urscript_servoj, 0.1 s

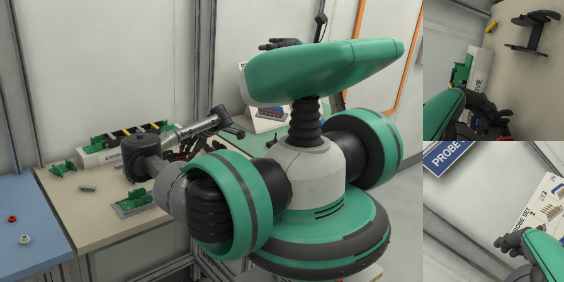R joints 48 42 11 140 32 -94 114, 476 -289 1298, 85 52 -10, 52 -86 -5, 96, tips 15 -12 123, 21 106 124, 4 106 125, -13 107 122, -28 104 102. L joints 91 5 -89 82 37 -90 46, 571 -52 931, 17 48 -86, -93 35 1, 48, tips 15 -14 124, 24 -77 125, 6 -77 125, -10 -41 58, -21 -40 52. Torso joints 232. Base. Camera -386 555 1562, 72 -53 -45, -58 -81 4
servoj([0.8335, 0.7352, 0.1979, 2.4409, 0.5641, -1.6428, 1.9939]) # right
rq_move(0) # right
set_thumb([0.015, -0.012, 0.123]) # right
set_index([0.021, 0.106, 0.124]) # right
set_middle([0.004, 0.106, 0.125]) # right
set_ring([-0.013, 0.107, 0.122]) # right
set_little([-0.028, 0.104, 0.102]) # right
servoj([1.5909, 0.0849, -1.5562, 1.4273, 0.6495, -1.5697, 0.7999]) # left
rq_move(127) # left
set_thumb([0.015, -0.014, 0.124]) # left
set_index([0.024, -0.077, 0.125]) # left
set_middle([0.006, -0.077, 0.125]) # left
set_ring([-0.010, -0.041, 0.058]) # left
set_little([-0.021, -0.040, 0.052]) # left
set_torso([0.232])
set_base([0.000, 0.000, 0.0000])

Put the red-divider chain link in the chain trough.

servoj([0.8344, 0.7353, 0.1945, 2.4419, 0.5621, -1.6437, 1.9956]) # right
servoj([1.6300, 0.2296, -1.5559, 1.6153, 0.6844, -1.4973, 0.7104]) # left
rq_move(166) # left
set_thumb([0.017, -0.043, 0.117]) # left
set_index([0.023, -0.060, 0.122]) # left
set_middle([0.005, -0.062, 0.121]) # left
set_ring([-0.011, -0.042, 0.057]) # left
set_little([-0.021, -0.041, 0.051]) # left
set_base([0.000, 0.000, -0.0001])
